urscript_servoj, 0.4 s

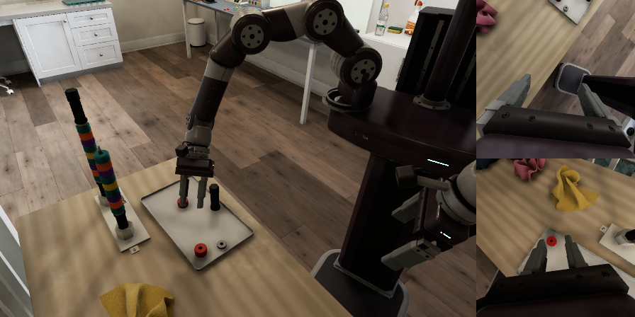R joints 48 44 43 71 77 41 34, 463 -416 156, 58 33 -75, 49 -87 -1, 37. L joints -6 32 -3 117 37 41 77, 421 60 327, -5 -40 -92, -98 -16 12, 94. Torso joints 813. Base. Camera 873 60 763, -63 -49 -60, -61 79 0
servoj([0.8305, 0.7762, 0.7494, 1.2308, 1.3515, 0.7228, 0.5914]) # right
rq_move(154) # right
servoj([-0.1052, 0.5502, -0.0562, 2.0432, 0.6540, 0.7206, 1.3380]) # left
rq_move(0) # left
set_torso([0.813])
set_base([0.000, 0.000, 0.0000])

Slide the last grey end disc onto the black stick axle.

servoj([0.7784, 0.9075, 0.7534, 1.1654, 1.2040, 0.7762, 0.4713]) # right
